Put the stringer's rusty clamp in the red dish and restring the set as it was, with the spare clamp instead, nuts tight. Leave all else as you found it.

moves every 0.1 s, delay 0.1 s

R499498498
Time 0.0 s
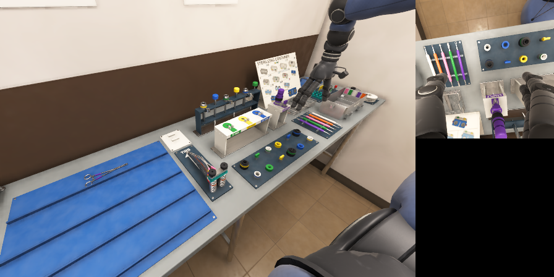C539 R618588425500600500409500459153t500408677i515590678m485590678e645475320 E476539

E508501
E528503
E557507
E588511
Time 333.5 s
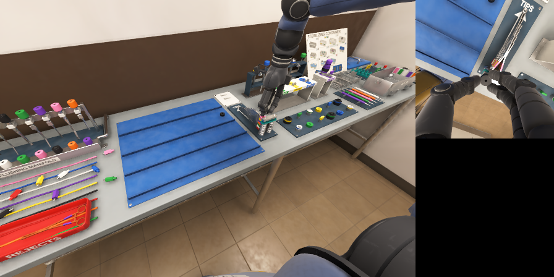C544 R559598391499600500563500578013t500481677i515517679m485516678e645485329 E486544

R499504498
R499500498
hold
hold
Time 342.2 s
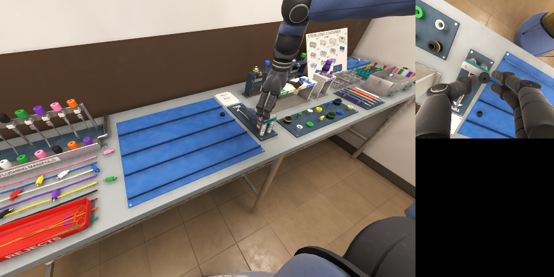C544 R561600391500600500445500417027t500475677i515523678m485524678e648493331 E486544

R499499499500455500500
R500499499500454500500
R499498499501454500500e499498499
R499498498501454500500
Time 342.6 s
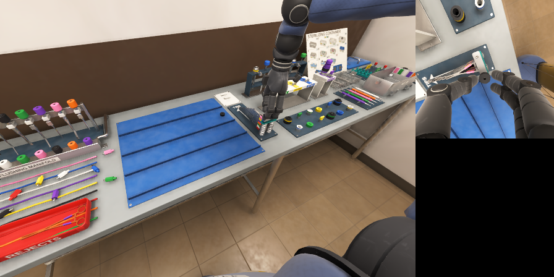C544 R561601392499600499512500401027t500475677i515523678m485524678e648493331 E486544

R499498498501453500500
R499499499500453500500e499497499
R499499499500453499500
R499498499501453499500
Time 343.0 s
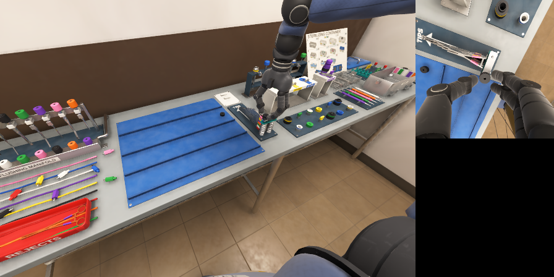C544 R560601392500600500581500441027t500475677i515523678m485524678e647490331 E486544

R500498499500454500500e501498498
R500498499500454500500
R499498498500453500500e499496498
R499499498500453500500
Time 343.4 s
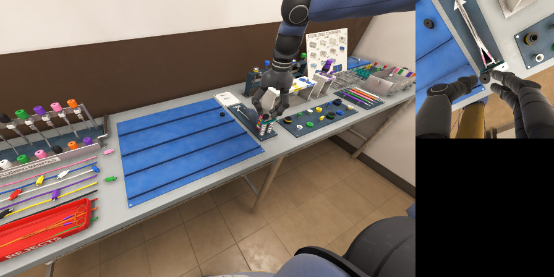C544 R561601392500600500600500499027t500475677i515523678m485524678e647488330 E486544

R499499499500453500500e500497498
R499500499500454500500
R499501499501454500500e500498499
R499504499501463500500e503505501
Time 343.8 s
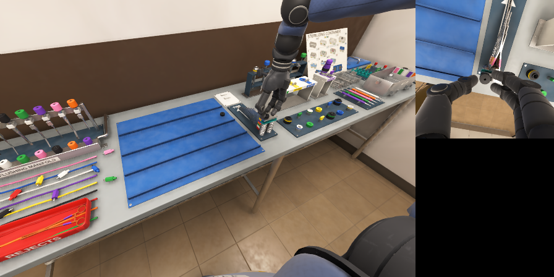C544 R561601392500600500575500566027t500475677i515523678m485524678e645486330 E486544

R499505498500477500500e504510504
R500504498500489500500
hold
hold
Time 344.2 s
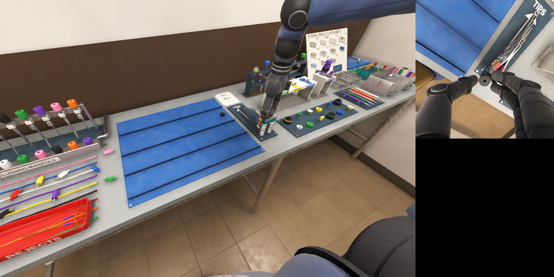C544 R561603391500600500552500586027t500475677i515523678m485524678e646488330 E486544

hold
hold
R499499499500501500500t500506500i500496500m500495500
R499499499499502500500
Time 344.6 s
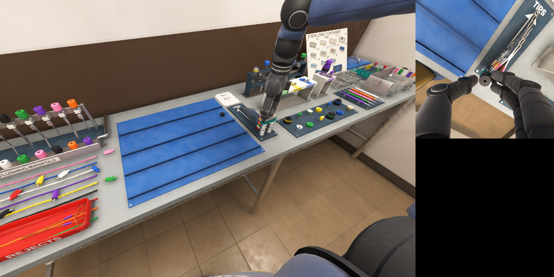C544 R561603391500600500552500585025t500476677i515523678m485523678e646488330 E486544

R499498499499502500500t500506500i500496501m500495500
R500498500500502500500t500501499i500496500m500494500
R500498500501503500500t500500499i500495500m500495500
R499498499501503499500i500494500m500494500
